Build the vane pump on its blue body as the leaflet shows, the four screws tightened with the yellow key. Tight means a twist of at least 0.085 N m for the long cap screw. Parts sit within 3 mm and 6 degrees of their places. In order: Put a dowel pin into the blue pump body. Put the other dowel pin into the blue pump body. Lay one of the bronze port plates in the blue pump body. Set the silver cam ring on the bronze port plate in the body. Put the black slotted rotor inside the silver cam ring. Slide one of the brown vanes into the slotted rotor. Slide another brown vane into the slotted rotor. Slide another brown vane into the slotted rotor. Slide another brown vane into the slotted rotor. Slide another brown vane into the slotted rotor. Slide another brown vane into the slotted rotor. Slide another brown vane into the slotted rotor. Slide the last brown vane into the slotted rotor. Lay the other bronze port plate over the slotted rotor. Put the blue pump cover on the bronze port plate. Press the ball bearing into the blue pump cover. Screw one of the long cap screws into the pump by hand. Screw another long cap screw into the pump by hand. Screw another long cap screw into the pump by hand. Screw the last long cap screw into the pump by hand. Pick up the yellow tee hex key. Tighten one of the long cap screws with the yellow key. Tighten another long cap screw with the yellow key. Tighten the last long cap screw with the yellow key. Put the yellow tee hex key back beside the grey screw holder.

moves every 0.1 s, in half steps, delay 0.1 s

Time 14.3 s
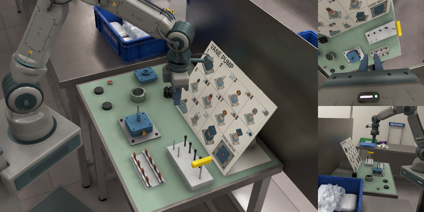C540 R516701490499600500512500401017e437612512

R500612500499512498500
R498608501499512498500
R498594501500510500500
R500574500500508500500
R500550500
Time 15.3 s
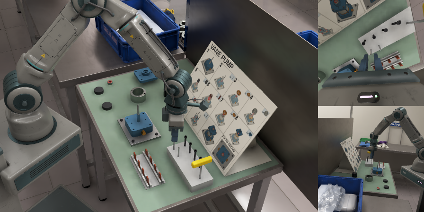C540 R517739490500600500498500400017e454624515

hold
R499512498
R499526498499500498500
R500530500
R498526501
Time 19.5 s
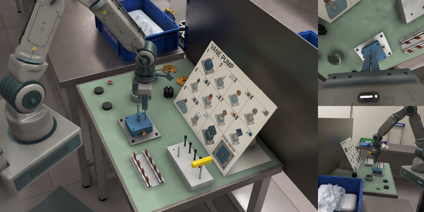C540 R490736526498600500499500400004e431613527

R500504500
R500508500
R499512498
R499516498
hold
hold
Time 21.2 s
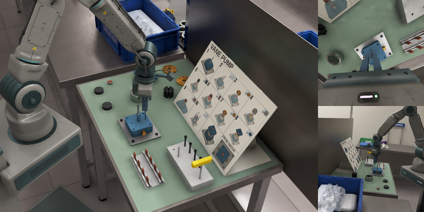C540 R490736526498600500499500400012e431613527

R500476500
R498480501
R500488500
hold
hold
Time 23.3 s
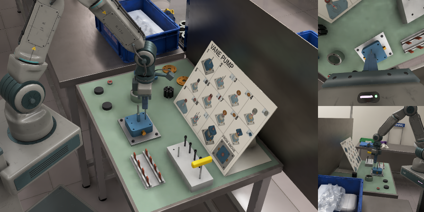C540 R491736527499600500499500400000e432613527

R498526501
hold
hold
R497490499
R503456492499500503517e472484491
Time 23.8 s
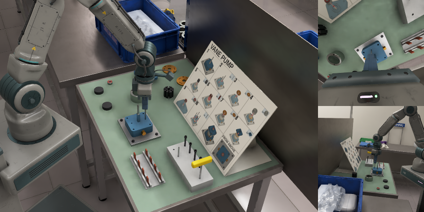C540 R490736527499600500499500400000e432613527

R527446462500500500500
R545462430
R563484409
R565494404499500498500
R563500405
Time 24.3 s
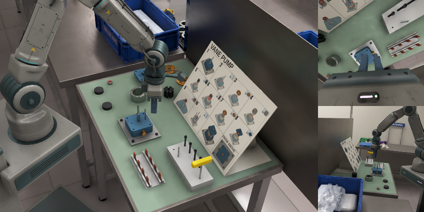C540 R502727509499600500499500400017e436613521

R563504405
R564512406
R559522411501500497500
R546532427
R532538449
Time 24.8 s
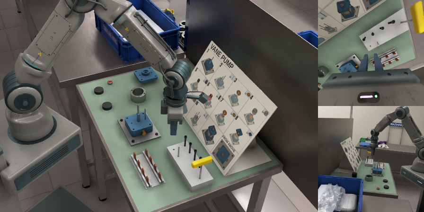C540 R517731487499600500499500400017e449620515

R518534472
R508528488
R501520497
R500512500
hold
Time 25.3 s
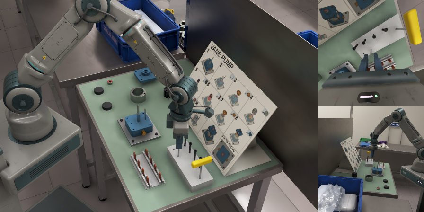C540 R520738482500600500499500400017e457626511

R500502500
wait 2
R500512500
R500524500
R500530500
R500526500499500498500
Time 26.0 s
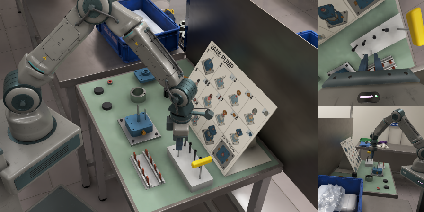C540 R520742482500600500499500400017e459628511

R500516500
hold
hold
hold
R500500500500500500483
hold
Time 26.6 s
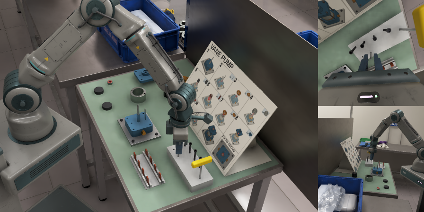C540 R520745482501600500499500400017e460628511

hold
hold
R500486500
R500462500e483486512
R489440509e465470515
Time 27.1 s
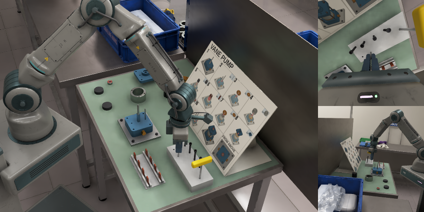C540 R520743481501600500499500400004e459627512

R469426524
R444434542
R424460555
R413484565
R408494569499500503500
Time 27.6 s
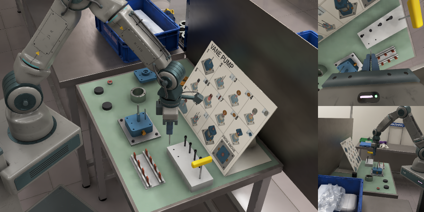C540 R507729491501600500499500400003e440614516

R408498569
R409500571
R418502571501500502500
R431500572
R451502563
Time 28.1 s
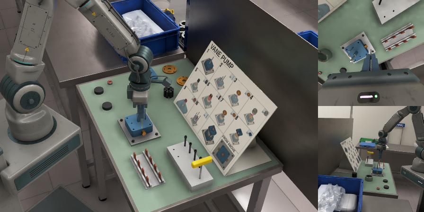C540 R484728510500600499499499400003e422606517

R470504550
R483506536
R493510523
R497512512
R500510504
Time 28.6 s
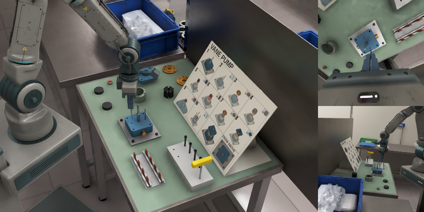C540 R478730520500600500499500400003e419606518

R500506500
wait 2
R500500500
hold
R500508500
R500518500501500502500
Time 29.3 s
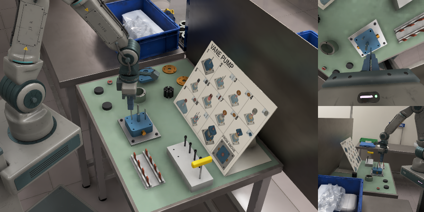C540 R478731521500600500499500400003e420606520

R500524500
R502520499501500502500
R500512500
hold
hold
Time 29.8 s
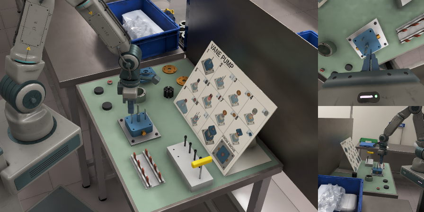C540 R478736521499600500499500400003e424608522

hold
R500504500
R499510498
R500512500
R500514500
R500512500
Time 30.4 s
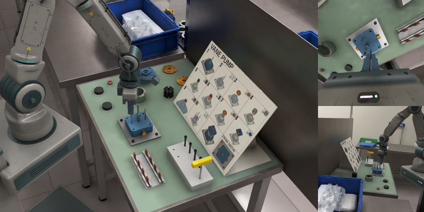C540 R478737521499600500499500400003e425609522

hold
hold
R500504500
R500500500500500500510
R500500500500500500508
hold
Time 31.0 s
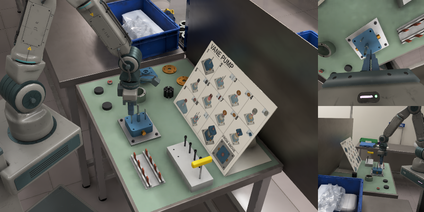C540 R478737521499600500498500400013e425609522

hold
R500498500
R500488500
R500476500
R500470500
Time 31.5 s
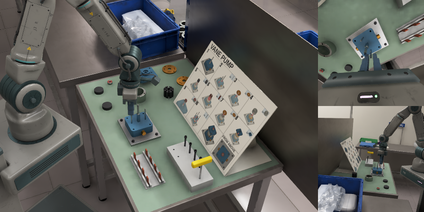C540 R478736521499600500499500400012e425608522

R500474500
R500484500
hold
hold
hold
R500500500500500500488
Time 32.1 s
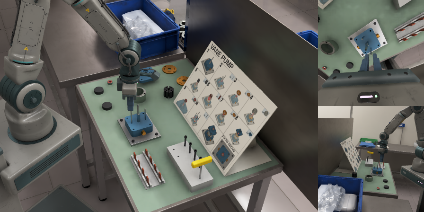C540 R478731521499600500499500400012e421606519

hold
hold
hold
R501504502
R500510504
R500516504
